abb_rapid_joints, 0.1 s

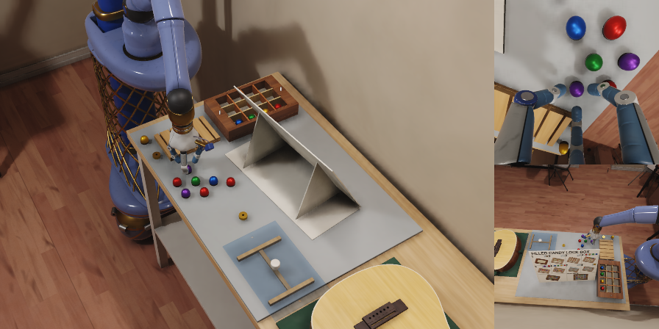R joints 4 46 -14 90 13 46 70, 563 -117 50, 0 0 -100, -4 -100 0, 39, tips 0 -27 147, 24 14 147, -24 14 147. Torso joints 531. Base. Camera 1756 -648 1441, -57 36 -73, 53 85 0
MoveAbsJ [3.6,45.6,-13.5,90.3,13.3,45.9,70.0], vmax, fine, tool0;
g_MoveTo 38.9;
Set_thumb [0.0,-26.9,146.9];
Set_index [24.0,13.8,146.9];
Set_middle [-23.9,14.0,146.7];
Set_torso [531.0];
Set_base [0.0,0.0,0.0];

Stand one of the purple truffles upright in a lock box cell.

MoveAbsJ [5.0,47.2,-11.3,90.3,11.8,43.7,71.2], vmax, fine, tool0;
g_MoveTo 29.7;
Set_thumb [0.0,-20.9,146.9];
Set_index [19.0,10.8,146.9];
Set_middle [-20.8,11.8,146.7];
Set_torso [532.5];
Set_base [0.0,0.1,0.0];
